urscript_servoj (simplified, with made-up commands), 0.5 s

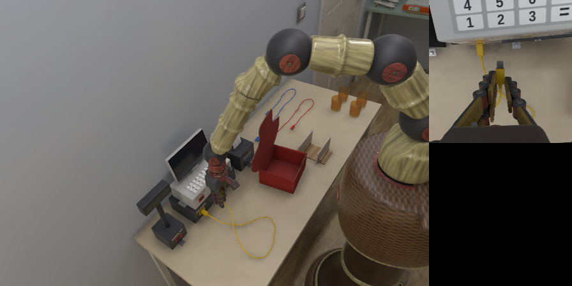R joints -10 37 34 82 -3 24 36, 627 103 942, 5 -2 -100, -39 -92 -1, 14. Torso joints 426. Base. Camera 304 758 1954, 31 -65 -69, -94 -30 -13
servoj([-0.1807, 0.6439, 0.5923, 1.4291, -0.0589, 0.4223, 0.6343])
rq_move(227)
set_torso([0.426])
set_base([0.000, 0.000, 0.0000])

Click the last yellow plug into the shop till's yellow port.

servoj([-0.1000, 0.6130, 0.6060, 1.4684, -0.0546, 0.4012, 0.5052])
rq_move(254)
set_base([0.000, 0.000, -0.0001])
